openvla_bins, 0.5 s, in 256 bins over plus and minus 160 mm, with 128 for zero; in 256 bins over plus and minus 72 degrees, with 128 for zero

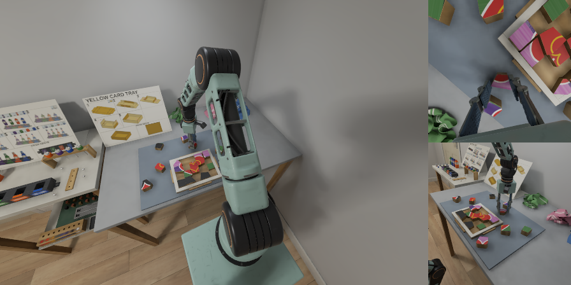R -129 0 880, 0 66 75, -11 75 -66, 47. Base. Camera 703, 0 -66 -75

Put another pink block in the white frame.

113 144 79 128 147 150 70 128 128 128
